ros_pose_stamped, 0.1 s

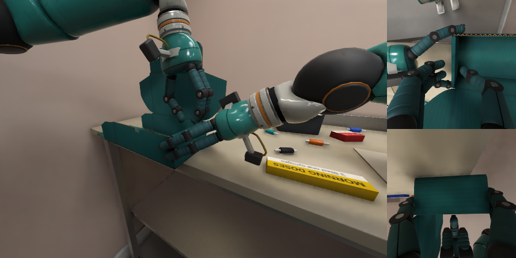R 446 142 47, 20 84 -50, -98 22 -1, 126, tips 0 -77 144, 12 72 147, -12 75 146. L 443 145 100, 1 -17 -98, 23 96 -17, 27, tips 0 25 146, 12 -20 147, -12 -18 147. Base. Head 22 19. Camera 191 35 162, 88 35 -32, 37 -93 0
right_pose: {position: {x: 0.4459, y: 0.1422, z: 0.0468}, orientation: {x: -0.542, y: 0.675, z: 0.309, w: 0.394}}
right_gripper: {position: 0.1261}
right_thumb: {thumb_x: 0.0000, thumb_y: -0.0775, thumb_z: 0.1442}
right_index: {index_x: 0.0115, index_y: 0.0718, index_z: 0.1473}
right_middle: {middle_x: -0.0115, middle_y: 0.0747, middle_z: 0.1457}
left_pose: {position: {x: 0.4427, y: 0.1455, z: 0.1003}, orientation: {x: 0.117, y: 0.989, z: -0.086, w: 0.014}}
left_gripper: {position: 0.0271}
left_thumb: {thumb_x: 0.0000, thumb_y: 0.0253, thumb_z: 0.1457}
left_index: {index_x: 0.0115, index_y: -0.0204, index_z: 0.1468}
left_middle: {middle_x: -0.0115, middle_y: -0.0175, middle_z: 0.1466}
base: {forward: 0.0000, left: 0.0000, turn_left: 0.000}
head: {pan: 0.382, tilt: 0.325}

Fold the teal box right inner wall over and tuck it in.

right_pose: {position: {x: 0.4464, y: 0.1427, z: 0.0455}, orientation: {x: -0.542, y: 0.675, z: 0.308, w: 0.394}}
right_gripper: {position: 0.1192}
right_thumb: {thumb_x: 0.0000, thumb_y: -0.0585, thumb_z: 0.1502}
right_index: {index_x: 0.0115, index_y: 0.0498, index_z: 0.1528}
right_middle: {middle_x: -0.0115, middle_y: 0.0677, middle_z: 0.1487}
left_pose: {position: {x: 0.4430, y: 0.1456, z: 0.1002}, orientation: {x: 0.117, y: 0.989, z: -0.086, w: 0.013}}
left_gripper: {position: 0.0173}
left_thumb: {thumb_x: 0.0000, thumb_y: 0.0193, thumb_z: 0.1457}
left_index: {index_x: 0.0115, index_y: -0.0154, index_z: 0.1468}
left_middle: {middle_x: -0.0115, middle_y: -0.0125, middle_z: 0.1466}
base: {forward: 0.0000, left: 0.0001, turn_left: 0.000}
head: {pan: 0.379, tilt: 0.325}
